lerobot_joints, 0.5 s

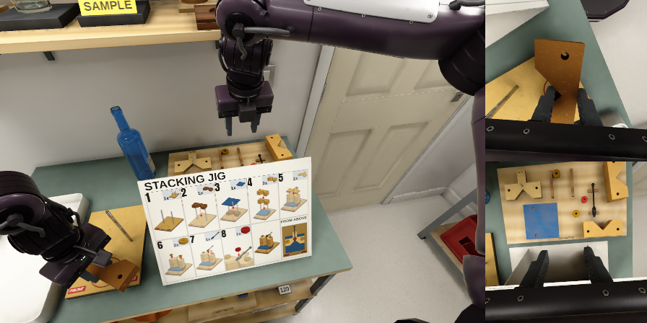R joints 119 25 -102 91 -84 13 155, 553 -97 1179, 26 0 -97, 0 -100 0, 50. L joints 106 67 -122 123 -72 -5 20, 373 282 955, 0 1 -100, -83 56 0, 31. Torso joints 801. Base. Head -11 46. Camera 134 -14 1513, 67 -14 -73, -20 -98 0
{"right_j1.pos": 119.4, "right_j2.pos": 25.3, "right_j3.pos": -102.1, "right_j4.pos": 90.9, "right_j5.pos": -84.0, "right_j6.pos": 12.8, "right_j7.pos": 154.7, "right_grip.pos": 45, "left_j1.pos": 105.8, "left_j2.pos": 66.6, "left_j3.pos": -121.7, "left_j4.pos": 123.1, "left_j5.pos": -72.4, "left_j6.pos": -4.6, "left_j7.pos": 20.1, "left_grip.pos": 28, "t1.pos": 801.1, "forward.pos": 0.0, "left.pos": 0.0, "turn_left.pos": 0.0, "pan.pos": -11.4, "tilt.pos": 46.3}

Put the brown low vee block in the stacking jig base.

{"right_j1.pos": 119.3, "right_j2.pos": 25.3, "right_j3.pos": -102.2, "right_j4.pos": 90.8, "right_j5.pos": -84.0, "right_j6.pos": 12.7, "right_j7.pos": 154.7, "right_grip.pos": 45, "left_j1.pos": 112.2, "left_j2.pos": 66.3, "left_j3.pos": -122.1, "left_j4.pos": 129.1, "left_j5.pos": -75.4, "left_j6.pos": -0.9, "left_j7.pos": -33.6, "left_grip.pos": 18, "t1.pos": 801.3, "forward.pos": 0.2, "left.pos": 0.1, "turn_left.pos": 0.0, "pan.pos": -11.4, "tilt.pos": 46.3}
